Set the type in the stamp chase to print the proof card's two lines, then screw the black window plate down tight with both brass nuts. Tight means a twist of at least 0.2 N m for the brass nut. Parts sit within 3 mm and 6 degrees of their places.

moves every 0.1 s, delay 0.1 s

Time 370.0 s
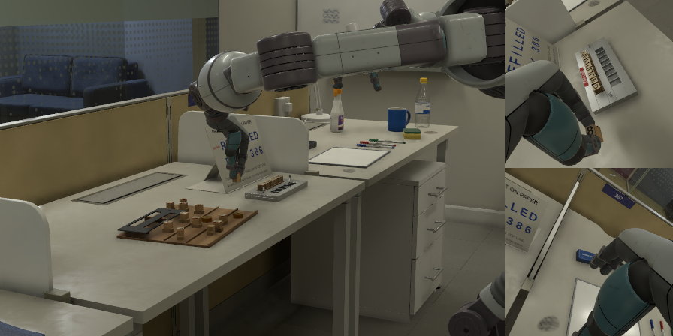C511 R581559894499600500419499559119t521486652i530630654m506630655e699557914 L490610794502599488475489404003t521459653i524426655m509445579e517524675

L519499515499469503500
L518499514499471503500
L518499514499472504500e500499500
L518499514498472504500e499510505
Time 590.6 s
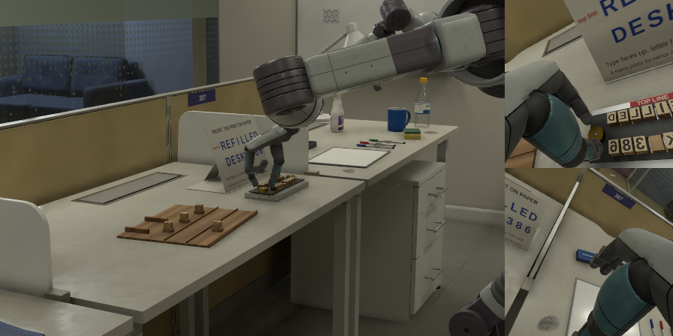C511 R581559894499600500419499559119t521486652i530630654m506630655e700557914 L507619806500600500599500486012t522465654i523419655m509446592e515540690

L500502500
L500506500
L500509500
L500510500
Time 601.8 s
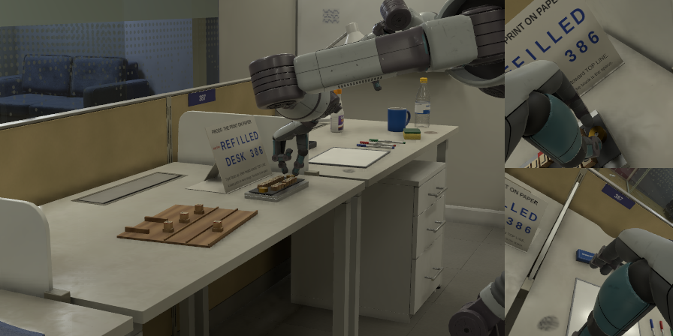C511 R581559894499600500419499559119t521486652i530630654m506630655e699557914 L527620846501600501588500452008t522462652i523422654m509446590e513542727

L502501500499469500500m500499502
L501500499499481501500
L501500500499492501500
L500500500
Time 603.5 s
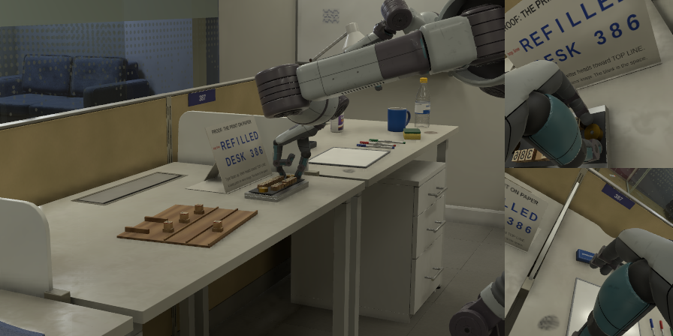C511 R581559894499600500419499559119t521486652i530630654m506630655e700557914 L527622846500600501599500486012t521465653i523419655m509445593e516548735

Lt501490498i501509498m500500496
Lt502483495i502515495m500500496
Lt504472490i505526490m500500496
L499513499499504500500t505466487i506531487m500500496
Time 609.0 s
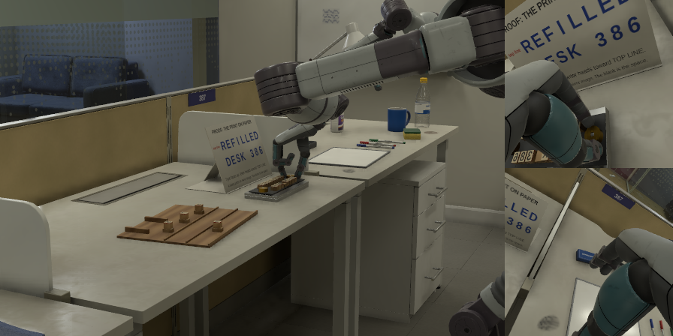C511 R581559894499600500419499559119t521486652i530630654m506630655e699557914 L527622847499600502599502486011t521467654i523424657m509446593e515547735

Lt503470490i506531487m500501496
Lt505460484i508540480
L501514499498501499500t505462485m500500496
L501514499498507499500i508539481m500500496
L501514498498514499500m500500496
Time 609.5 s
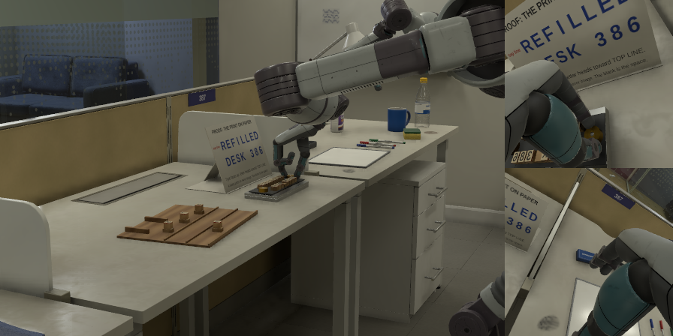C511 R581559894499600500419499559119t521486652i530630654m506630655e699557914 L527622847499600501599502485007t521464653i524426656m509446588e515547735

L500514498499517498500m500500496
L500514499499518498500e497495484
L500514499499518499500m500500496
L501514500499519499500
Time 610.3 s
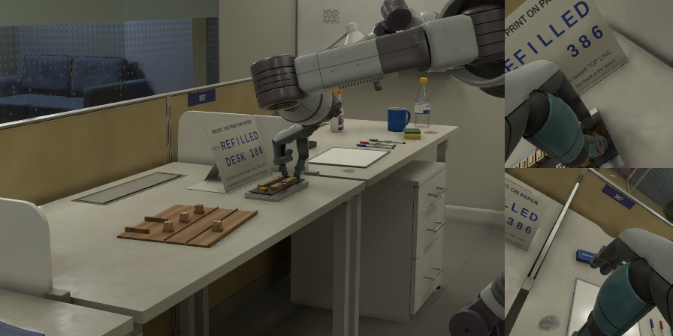C511 R581559893499600500419499559119t521486652i530630654m506630655e700557914 L526622846499600501582502442007t531463653i524426656m509446580e512540723

L502513501499512499500
hold
hold
L502512501t496472491i505530488
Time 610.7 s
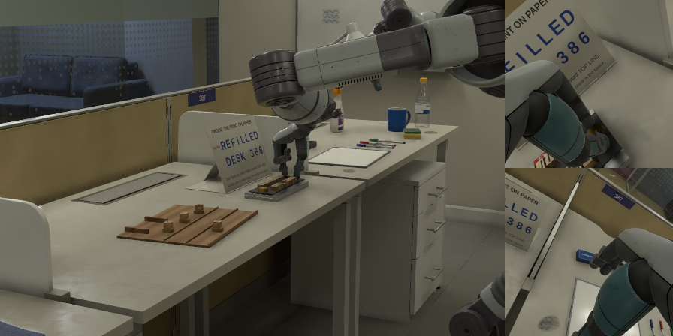C511 R581559894499600500419499559119t521486652i530630654m506630655e700557914 L526622846499600501574502433007t533463653i524426656m509444578e512539721

L502509501t498490498i502511497
L502506501499502499500t499500500i500499500
L504503502t498500500
L503498501499502499500t498500500
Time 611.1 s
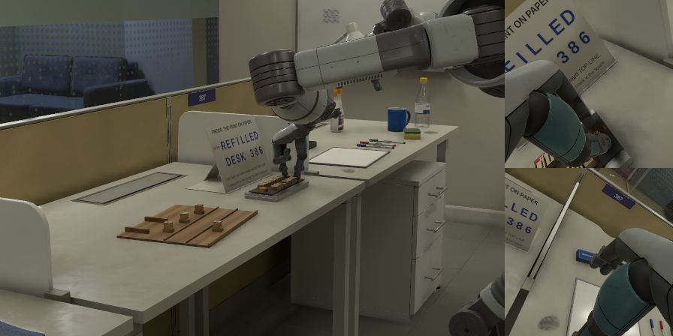C511 R581559894499600500419499559119t521486652i530630654m506630655e700557914 L526622846499600501574501433010t535465653i524425656m509444578e512538720

L503493501499500499500t499501500i500499500
L502492501500494500500t499503499i500499499
L502494501500486500500t496504500i499495499m500502503e501501513
L502498500500475500500t492502500m500501505e503507522
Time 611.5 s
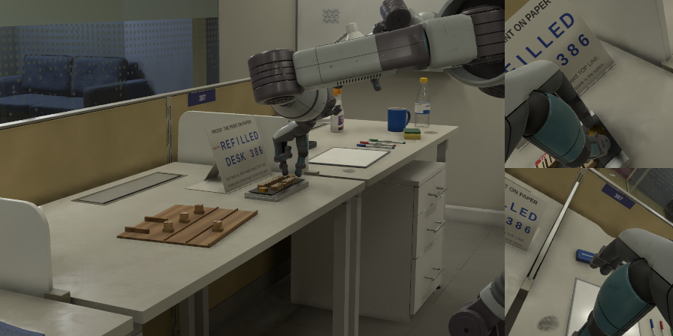C511 R581559894499600500419499559119t521486652i530630654m506630655e700557914 L527620846500600501577500436012t533466653i524423655m509444578e512538722

L501499500500467500500t491499501m500501510
L502501500499465500500t493498500i500499500e507516533
L501502500499469500500t496498500m500500504
L501501500499481501500t498498500i500501500m499500503
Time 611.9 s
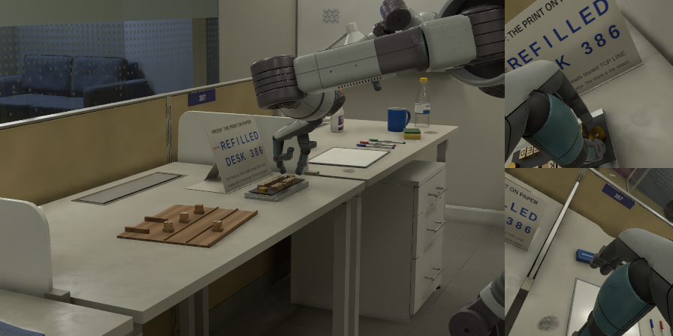C511 R581559894499600500419499559119t521486652i530630654m506630655e699557914 L527619846501600501597500475014t523466653i523418655m509446588e514544733

L500501500m499500503
Lt499499500
Lt499500500m500500503
hold
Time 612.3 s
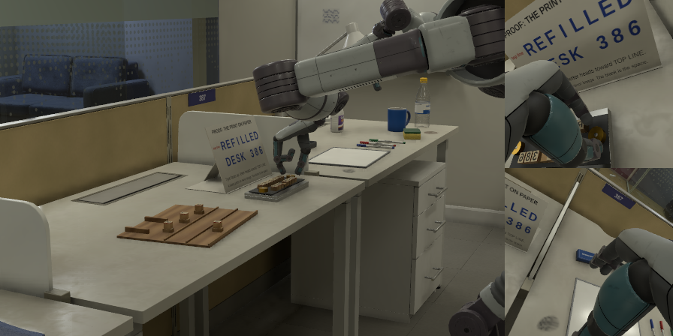C511 R581559894499600500419499559119t521486652i530630654m506630655e700557914 L527619846500600500599500486012t522465653i523419655m508446591e515545735

L500498500t500503500i500497500
L500493500t500507500i499494500
L500482499t500507500i499493500e497489499
L500471497e495483497
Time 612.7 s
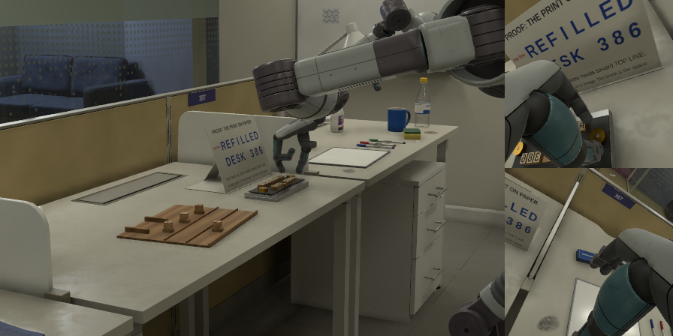C511 R581559894499600500419499559119t521486652i530630654m506630655e700557914 L527616846500600500599500486020t522470653i522414655m508446593e514543735

L499461489500504499500e493477485
L498457477500509499500e491474468
L496457462500514500500e490470447
L495464449500516500500e493473432
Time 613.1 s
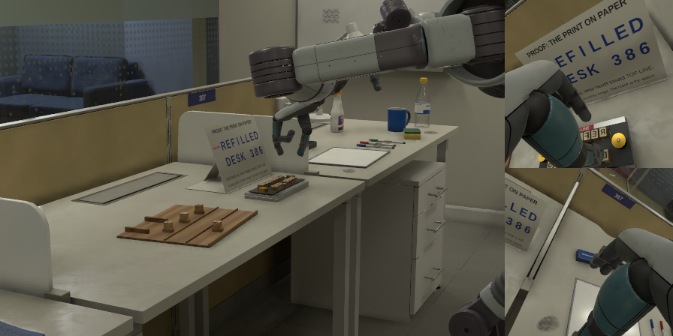C511 R581559894499600500419499559119t521486652i530630654m506630655e700557914 L527600838500600500597501475023t521472653i522412655m508446593e511533723

L494469442500516500500e499477424
L494475439499516499500e505480418
L494477441499516499500e511482418
L494480444499515499500e516483421
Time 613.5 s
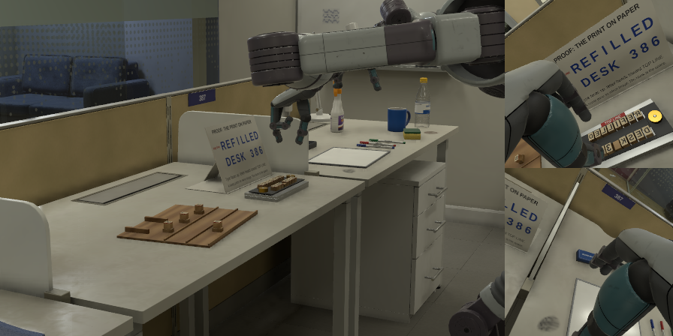C511 R581559894499600500419499559119t521486652i530630654m506630655e700557914 L524589814499600500589501454023t521472653i522412655m508446593e512524692

L496483451500512499500e519487432
L496486460500509499500e519490445
L497490471500505499500e515492462
L498493482
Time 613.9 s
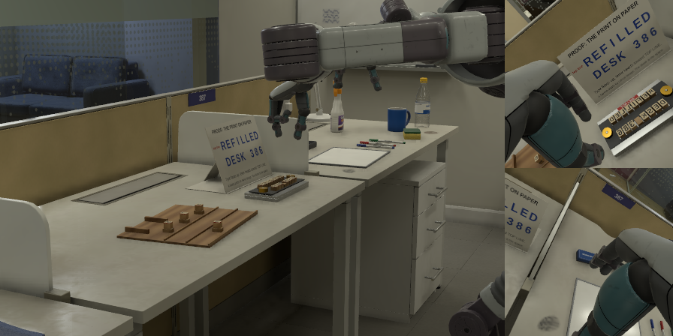C511 R581559894499600500419499559119t521486652i530630654m506630655e700556914 L523582798500600501582501442023t521472653i522412655m508446593e520520669

L499497491499501499500
hold
hold
hold
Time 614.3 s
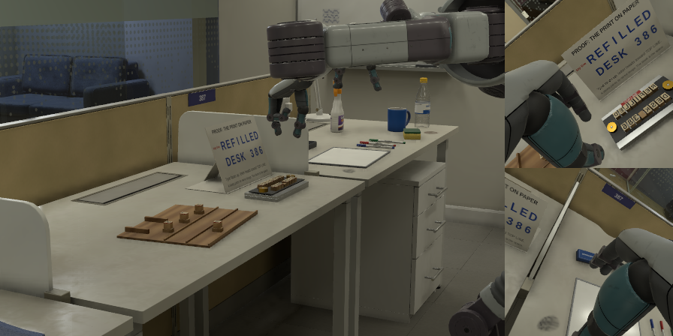C511 R581559894499600500419499559119t521486652i530630654m506630655e700557914 L523581795500600500581500442023t521472653i522412655m508446593e521519666

L500500499
hold
hold
hold
hold
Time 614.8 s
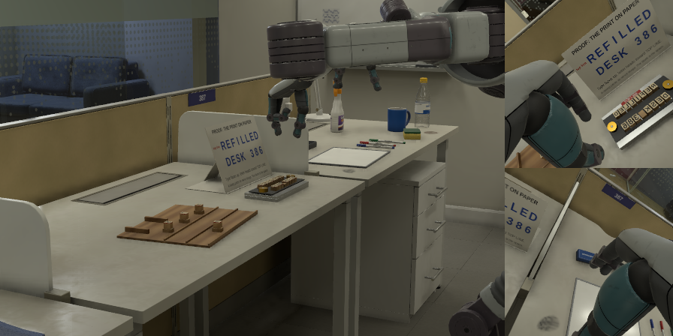C511 R581559894499600500419499559119t521486652i530630654m506630655e700557914 L523581795500600500581500442023t521472653i522412655m508446593e521519666

hold
hold
hold
hold
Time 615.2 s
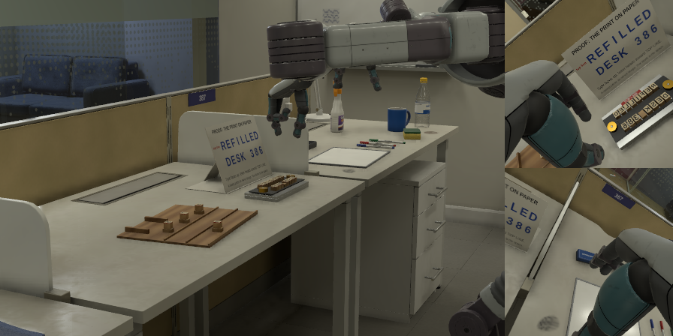C511 R581559894499600500419499559119t521486652i530630654m506630655e700557914 L523581795500600500581500442023t521472653i522412655m508446593e521519666

hold
hold
hold
hold
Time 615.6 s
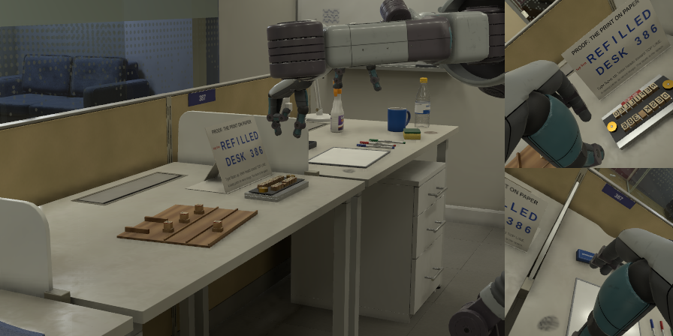C511 R581559894499600500419499559119t521486652i530630654m506630655e700557914 L523581795500600500581500442023t521472653i522412655m508446593e521519666

done
